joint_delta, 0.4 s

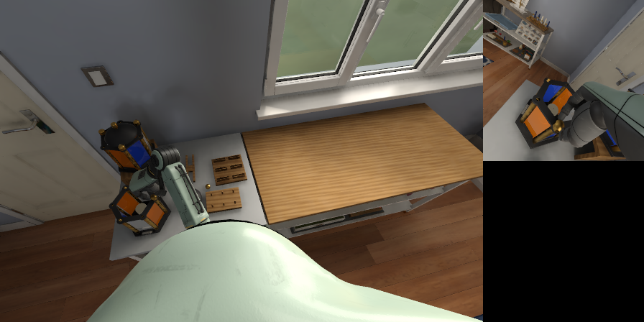R joints -20 14 105 33 -98 -51, 504 285 930, 0 0 -100, 14 99 0, 4, tips 8 40 148, 26 73 150, 9 53 84, -14 51 75. Torso joints 698. Base. Camera 102 -12 1667, 56 -10 -82, -18 -98 0

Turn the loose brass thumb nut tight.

R500498503500499501498t511498500i495501499m500500499r500500500
